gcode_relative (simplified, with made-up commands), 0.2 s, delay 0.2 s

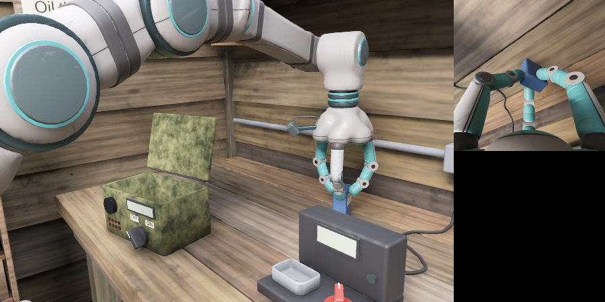R 750 165 935, 5 2 -100, 88 47 5, 28, tips 0 -22 178, 22 13 178, -21 12 178. Camera 111 -331 1208, 56 80 -23, 82 -58 -4

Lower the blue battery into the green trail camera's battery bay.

G91 G1 X-15.7 Y-0.2 Z15.3 A0.0 B0.0 C0.5 S13.3
M100 (middle) 1.0 1.6 0.3
